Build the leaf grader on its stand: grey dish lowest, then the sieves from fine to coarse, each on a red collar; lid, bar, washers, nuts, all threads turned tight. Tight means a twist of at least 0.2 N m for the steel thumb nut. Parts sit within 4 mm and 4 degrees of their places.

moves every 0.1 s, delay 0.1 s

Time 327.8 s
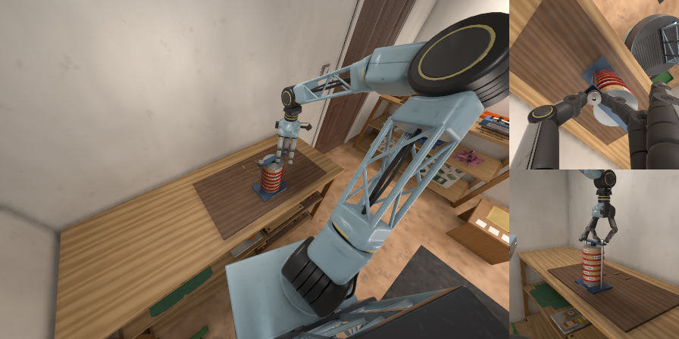C548 R542643425500600500482500402019t500477675i530605672m500520678r470598675e590521334 E483548

R502499499501509500500e489494496
R502499500501509500500
R502498499500509500500
R502499500500508500500
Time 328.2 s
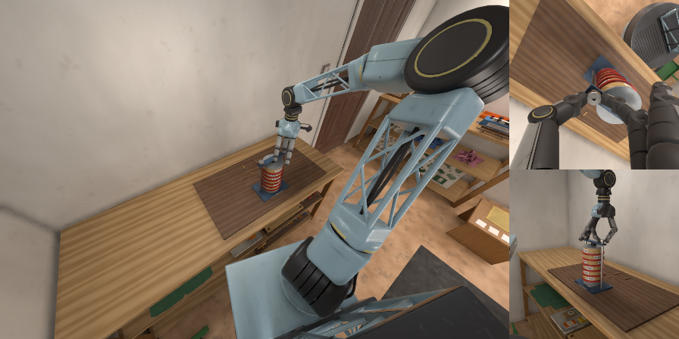C548 R542643425499600501468500405019t500477675i530606672m500520678r470595677e587519333 E483548

R502499499500508499500
R502498499500509500500
R502499499500509500500
R502499499500509500500
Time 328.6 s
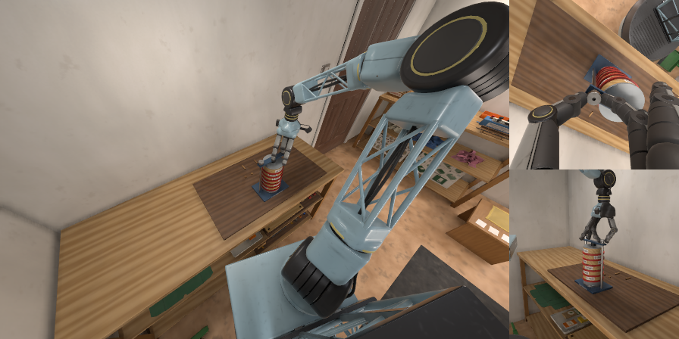C548 R542643425499600500456500410019t500477675i530606672m500520678r470594677e585518332 E483548

R502499499500508499500
R502499499500508500500
R502499499500509500500
R502499499500508500500
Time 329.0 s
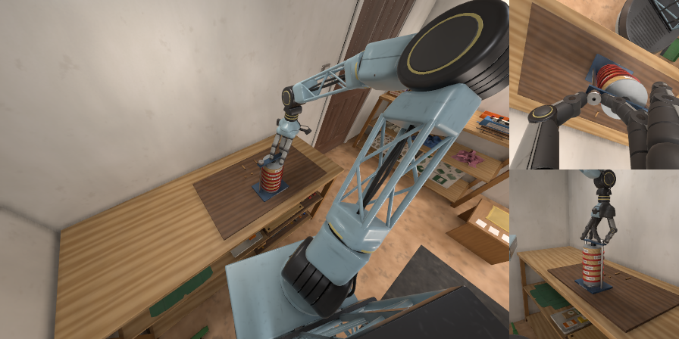C548 R542643425500600500447500415019t500477675i530606672m500520678r470594677e583517332 E483548

R502499499500506499500
hold
hold
R500500500500500500500
